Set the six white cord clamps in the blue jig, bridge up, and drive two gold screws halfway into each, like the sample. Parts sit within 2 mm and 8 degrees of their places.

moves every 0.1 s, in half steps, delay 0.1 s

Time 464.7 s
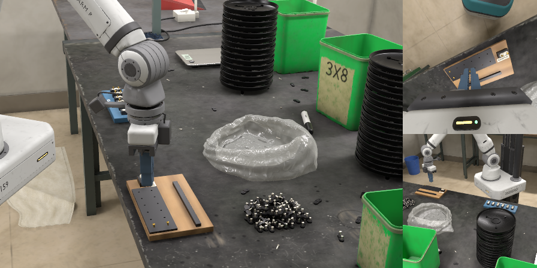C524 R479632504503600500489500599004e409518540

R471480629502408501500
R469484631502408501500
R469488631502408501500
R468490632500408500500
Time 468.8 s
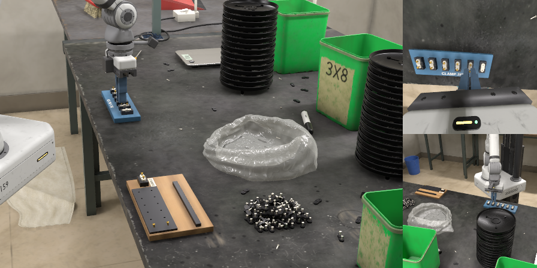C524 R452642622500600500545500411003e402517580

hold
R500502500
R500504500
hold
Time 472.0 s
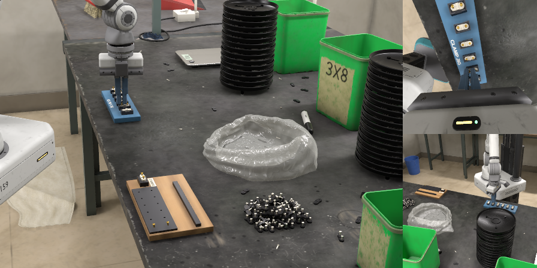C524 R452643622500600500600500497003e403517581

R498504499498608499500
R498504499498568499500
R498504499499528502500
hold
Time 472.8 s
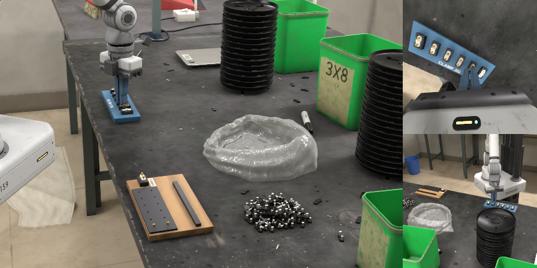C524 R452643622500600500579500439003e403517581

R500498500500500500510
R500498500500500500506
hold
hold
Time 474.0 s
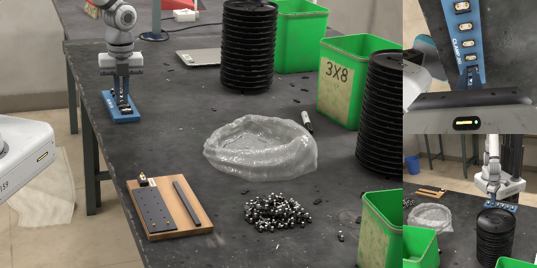C524 R452643622500600500590500544009e402517580

R500500500500378500500
R500500500500378500500
R500500500499380502500
R500500500499380502500
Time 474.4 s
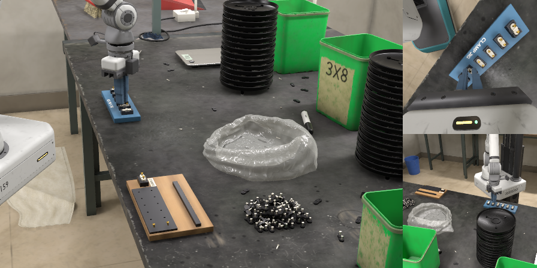C524 R452643622501600500523500597009e402517581

R500500500502380501500
R500500500502378501500
R500500500500378500500
R500500500500380500500
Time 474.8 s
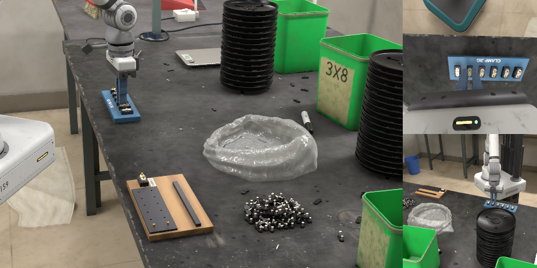C524 R452643622500600500439500579009e403517581

R498500499500380500500
R500500500500380500500
R500500500500378500500
R500500500500378500500
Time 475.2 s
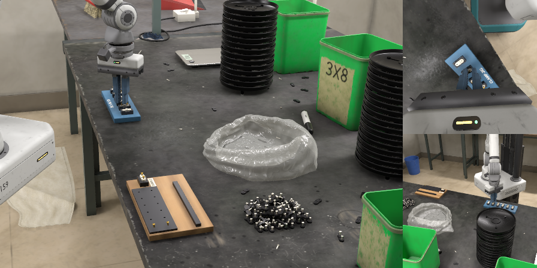C524 R452643622500600500400500504009e402517581

R500498500500388500500
R500498500500428500500
hold
hold
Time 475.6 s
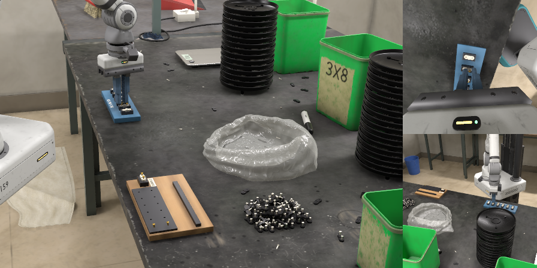C524 R452643622500600500418500442009e402517580

hold
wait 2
R500502500
hold
hold
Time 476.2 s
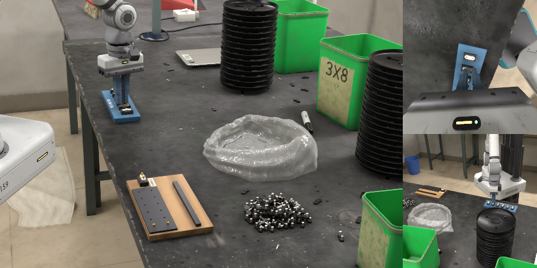C524 R452643622501600500418500442009e402517581

hold
R500500500500450500500
R500500500499402502500
R500500500499380502500
R500500500502380501500
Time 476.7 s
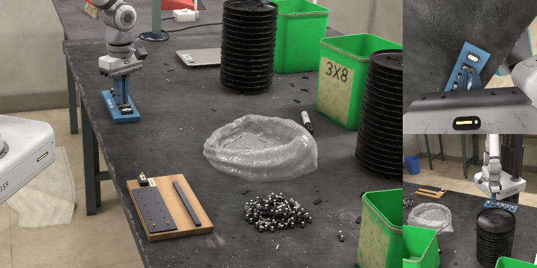C524 R452643622500600499452500412009e403518581

R500500500502380501500
R500500500500386500500
R500500500500416500500
R500500500500452500500
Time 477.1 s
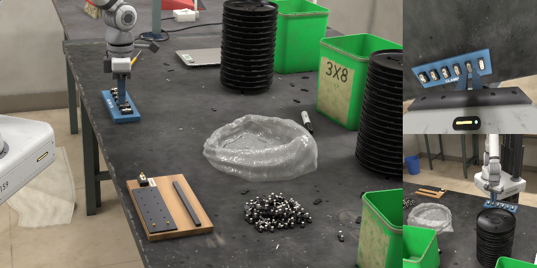C524 R452643622500600500533500405009e403517581

R500500500500480500500
hold
hold
R500500500502500501491
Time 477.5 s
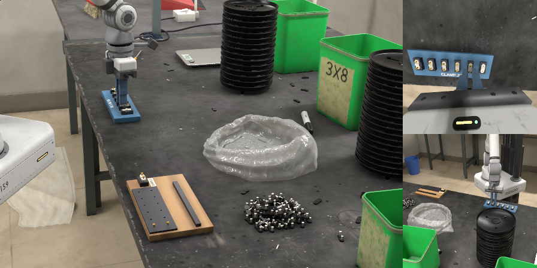C524 R452643622500600500546499411009e403518581

hold
hold
hold
hold
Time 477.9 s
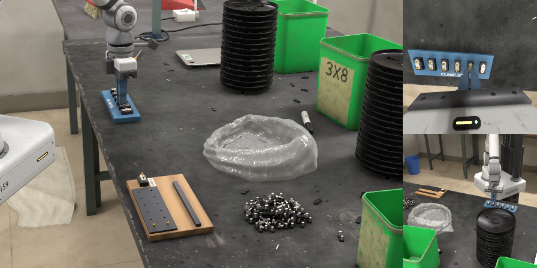C524 R452643622500600500546500411004e403518581

R500502500
R500504500498508499500
R500506500498548499500
R500504500500588500500
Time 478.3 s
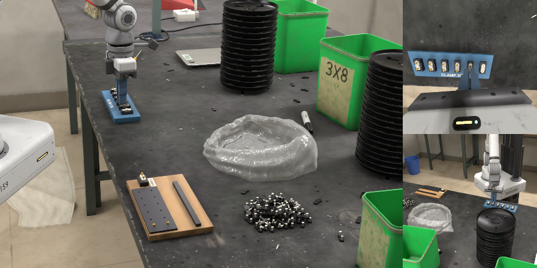C524 R452643622500600500533500406004e403518581

R498504499500610500500
R498506499500614500500
R498506499500616500500
R500506500500616500500
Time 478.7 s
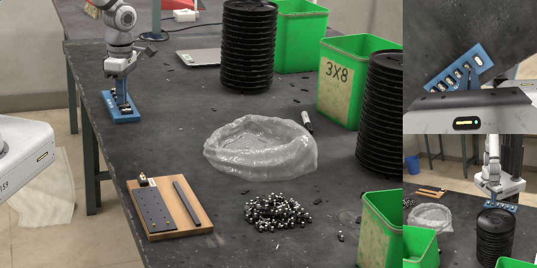C524 R452643622500600500454501411004e403517581

R500506500500616500500
R500506500500614500500
R500506500500614500500
R500506500499616502500
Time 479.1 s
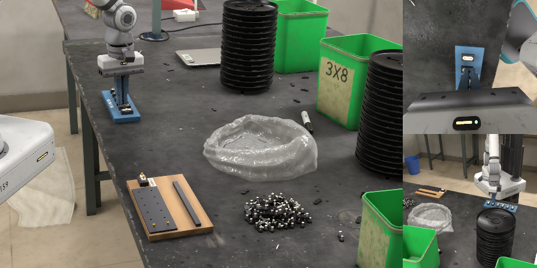C524 R452643622501600500404501474004e403517581

R499506502499616502500
R499506502500616500500
R500506500498616499500
R500506500500616500500
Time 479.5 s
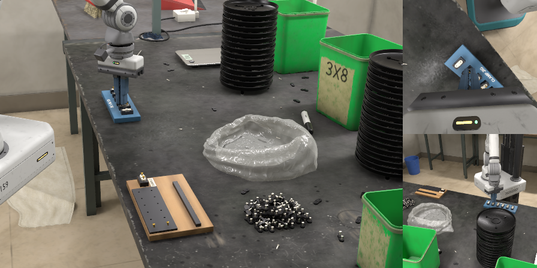C524 R452643622500600500416500554004e403518581

R500506500500614500500
R500506500500614500500
R502506501498616499500
R502506501498616499500
